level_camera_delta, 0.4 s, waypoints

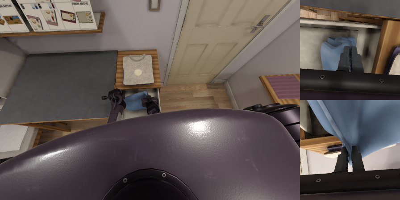R -28 779 368, -23 54 81, -97 -10 -22, 8. L -240 780 340, -13 95 29, -7 -31 95, 3. Base. Camera 984, 0 92 39, 100 0 0

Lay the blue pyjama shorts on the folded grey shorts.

R509592388448500496497 L506590409478500496502 B500500500
